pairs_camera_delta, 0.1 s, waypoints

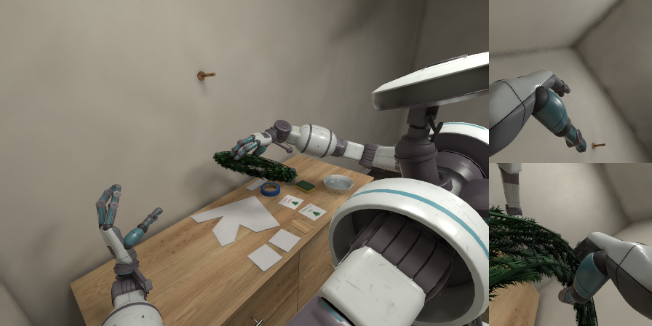R -14 -15 1049, -72 69 -2, -29 -32 -90, 81, tips 22 9 153, 30 111 155, 6 111 154. L -316 115 742, 34 -83 45, 70 54 47, 119, tips 21 12 152, 30 -127 155, 6 -128 155. Camera 805, -7 -89 -44

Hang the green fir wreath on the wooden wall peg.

R: position x=-28 y=+7 z=-62 rotation rx=-8.0 ry=-13.0 rz=+4.3 grip=-15 thumb thumb_x=+0 thumb_y=+33 thumb_z=-4 index index_x=-1 index_y=-21 index_z=+0 middle middle_x=+1 middle_y=-11 middle_z=+0 | L: position x=-2 y=-2 z=-9 rotation rx=+1.0 ry=+1.5 rz=-0.6 thumb thumb_x=+0 thumb_y=+0 thumb_z=+0 index index_x=+0 index_y=-2 index_z=+0 middle middle_x=+0 middle_y=+0 middle_z=+0
